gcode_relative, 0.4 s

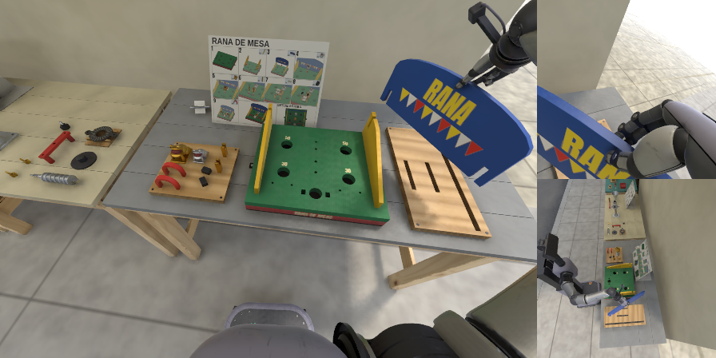R 607 -443 252, 34 15 -93, 40 -92 -1, 7, tips 13 28 105, 20 48 105, 5 48 106, -9 36 47. Base. Camera 124 0 527, 58 2 -82, 3 -100 0

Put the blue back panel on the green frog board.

G91 G1 X27.5 Y78.1 Z20.4 A0.1 B0.1 C16.3 S0.0
